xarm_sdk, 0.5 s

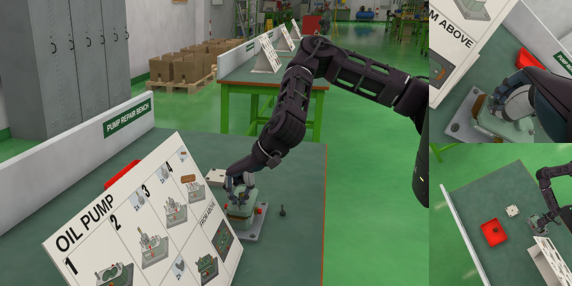R 499 34 938, 0 2 -100, 99 -11 0, 8, tips 12 28 105, 21 48 105, 6 50 105, -9 36 47, -18 35 43. Base. Camera 353 841 1375, 23 -91 -34, -97 -25 1
arm.set_servo_cartesian([499.3, 33.6, 937.8, -180.0, -0.9, 83.4])
arm.set_gripper_position(82)
arm.move_thumb(12.0, 28.2, 104.9)
arm.move_index(20.6, 47.5, 105.5)
arm.move_middle(5.6, 49.7, 105.0)
arm.move_ring(-8.5, 35.7, 47.4)
arm.move_little(-18.3, 35.2, 43.1)
base.move(0.0, 0.0, 0.0)

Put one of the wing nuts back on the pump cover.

arm.set_servo_cartesian([499.4, 34.1, 934.7, -180.0, -1.9, 77.1])
arm.set_gripper_position(0)
arm.move_thumb(14.8, 38.2, 101.9)
arm.move_index(19.3, 43.8, 103.8)
arm.move_middle(5.2, 45.2, 103.1)
arm.move_ring(-8.5, 36.5, 46.5)
arm.move_little(-18.3, 35.1, 42.3)
base.move(-0.1, -0.1, 0.0)
